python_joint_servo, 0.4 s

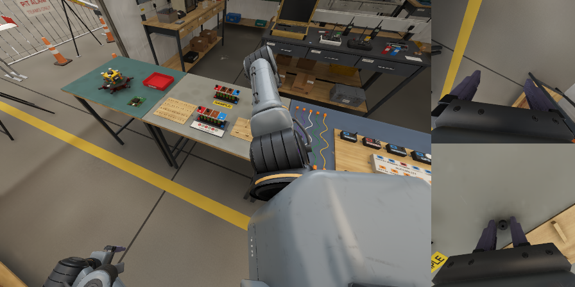R joints 148 80 86 64 41 29 71, -58 -814 16, -1 0 -100, -67 75 0, 31. L joints 28 -8 -29 79 22 -108 9, 533 30 20, 0 0 -100, 0 100 0, 94. Torso joints 444. Base. Head -85 55. Camera 166 -72 716, 5 -57 -82, -100 -8 0
right.servo_j([2.588, 1.396, 1.501, 1.109, 0.724, 0.511, 1.237])
right.gripper.move(0.031)
left.servo_j([0.481, -0.143, -0.504, 1.373, 0.377, -1.882, 0.150])
left.gripper.move(0.094)
torso.move(0.444)
base.move(0.000, 0.000, 0.000)
head.move(-1.490, 0.964)

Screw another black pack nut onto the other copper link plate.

right.servo_j([2.588, 1.397, 1.501, 1.107, 0.724, 0.511, 1.238])
right.gripper.move(0.000)
head.move(-1.488, 0.964)
